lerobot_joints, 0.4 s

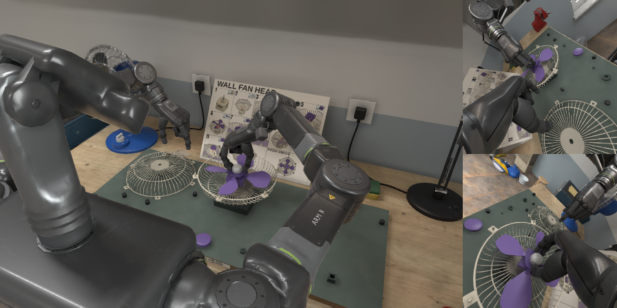R joints 86 15 -77 59 110 -76 -55, 543 2 147, 0 -1 -100, -11 99 -1, 29, tips 15 25 124, 24 68 125, 6 69 125, -10 40 66, -21 39 59. L joints 97 39 -94 62 130 -79 -71, 551 211 171, 0 -1 -100, 2 100 -1, 48, tips 15 -4 125, 14 -89 126, 6 -44 74, -10 -40 66, -22 -39 59. Torso joints 347. Base. Camera -187 -304 714, 76 34 -55, 40 -92 -1
{"right_j1.pos": 86.2, "right_j2.pos": 15.1, "right_j3.pos": -77.5, "right_j4.pos": 59.2, "right_j5.pos": 110.0, "right_j6.pos": -75.6, "right_j7.pos": -55.1, "right_grip.pos": 30, "right_thumb_x.pos": 15.1, "right_thumb_y.pos": 24.6, "right_thumb_z.pos": 124.4, "right_index_x.pos": 23.7, "right_index_y.pos": 68.3, "right_index_z.pos": 125.4, "right_middle_x.pos": 6.5, "right_middle_y.pos": 68.7, "right_middle_z.pos": 125.0, "right_ring_x.pos": -10.1, "right_ring_y.pos": 40.0, "right_ring_z.pos": 65.9, "right_little_x.pos": -21.1, "right_little_y.pos": 38.8, "right_little_z.pos": 59.4, "left_j1.pos": 96.8, "left_j2.pos": 39.0, "left_j3.pos": -94.4, "left_j4.pos": 61.6, "left_j5.pos": 129.6, "left_j6.pos": -78.7, "left_j7.pos": -71.3, "left_grip.pos": 49, "left_thumb_x.pos": 14.9, "left_thumb_y.pos": -4.1, "left_thumb_z.pos": 124.5, "left_index_x.pos": 14.4, "left_index_y.pos": -89.5, "left_index_z.pos": 125.9, "left_middle_x.pos": 6.2, "left_middle_y.pos": -43.8, "left_middle_z.pos": 74.1, "left_ring_x.pos": -9.6, "left_ring_y.pos": -39.9, "left_ring_z.pos": 66.1, "left_little_x.pos": -21.5, "left_little_y.pos": -39.3, "left_little_z.pos": 59.4, "t1.pos": 346.9, "forward.pos": 0.0, "left.pos": 0.0, "turn_left.pos": 0.0}

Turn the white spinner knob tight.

{"right_j1.pos": 86.6, "right_j2.pos": 8.9, "right_j3.pos": -75.7, "right_j4.pos": 47.4, "right_j5.pos": 112.7, "right_j6.pos": -86.6, "right_j7.pos": -72.9, "right_grip.pos": 9, "right_thumb_x.pos": 16.0, "right_thumb_y.pos": 39.1, "right_thumb_z.pos": 120.8, "right_index_x.pos": 22.7, "right_index_y.pos": 61.3, "right_index_z.pos": 123.4, "right_middle_x.pos": 6.5, "right_middle_y.pos": 61.7, "right_middle_z.pos": 123.0, "right_ring_x.pos": -10.0, "right_ring_y.pos": 39.9, "right_ring_z.pos": 60.6, "right_little_x.pos": -20.2, "right_little_y.pos": 40.0, "right_little_z.pos": 54.0, "left_j1.pos": 96.9, "left_j2.pos": 39.1, "left_j3.pos": -94.4, "left_j4.pos": 61.8, "left_j5.pos": 129.5, "left_j6.pos": -78.7, "left_j7.pos": -71.2, "left_grip.pos": 49, "left_thumb_x.pos": 14.8, "left_thumb_y.pos": -4.5, "left_thumb_z.pos": 124.5, "left_index_x.pos": 14.4, "left_index_y.pos": -89.7, "left_index_z.pos": 125.9, "left_middle_x.pos": 6.2, "left_middle_y.pos": -43.6, "left_middle_z.pos": 73.8, "left_ring_x.pos": -9.7, "left_ring_y.pos": -40.0, "left_ring_z.pos": 65.5, "left_little_x.pos": -21.4, "left_little_y.pos": -39.4, "left_little_z.pos": 59.5, "t1.pos": 347.0, "forward.pos": 0.0, "left.pos": -0.1, "turn_left.pos": 0.0}
